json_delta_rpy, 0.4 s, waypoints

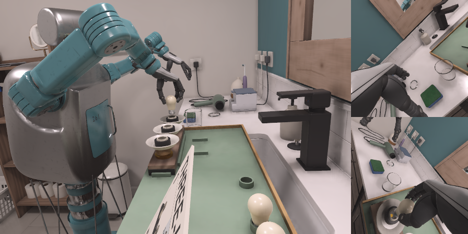R 426 54 180, 0 0 -100, 88 48 0, 36, tips 16 21 124, 24 72 126, 6 73 125. L 428 333 227, 0 0 -100, -100 0 0, 96, tips 15 12 123, 21 -106 124, 4 -106 125. Base. Camera 567 -836 368, -14 95 -28, 99 11 -9

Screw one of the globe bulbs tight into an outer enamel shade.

{"right": {"position": {"x": -1.8, "y": 0.8, "z": -14.5}, "grip": 0.23, "thumb": {"thumb_x": 0.8, "thumb_y": 16.3, "thumb_z": -3.5}, "index": {"index_x": -1.0, "index_y": -8.6, "index_z": -1.6}, "middle": {"middle_x": 0.6, "middle_y": -8.2, "middle_z": -2.3}}, "left": {"position": {"x": -0.1, "y": 0.0, "z": 0.0}}}
